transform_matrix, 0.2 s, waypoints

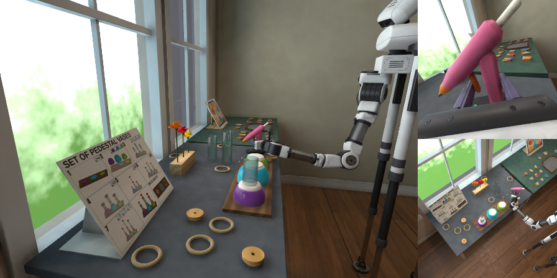R 801 77 860, 63 -77 -7, -78 -63 0, 52. Base. Camera 425 1489 1255, 43 -87 -26, -90 -44 0
matrix: 0.047 -0.775 0.630 0.801 -0.054 -0.632 -0.773 0.077 0.997 0.002 -0.072 0.860; gripper: 0.052
base: 0.000 0.000 0.000

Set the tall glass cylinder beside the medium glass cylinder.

matrix: 0.044 -0.775 0.630 0.801 -0.055 -0.631 -0.773 0.077 0.998 0.000 -0.070 0.879; gripper: 0.051
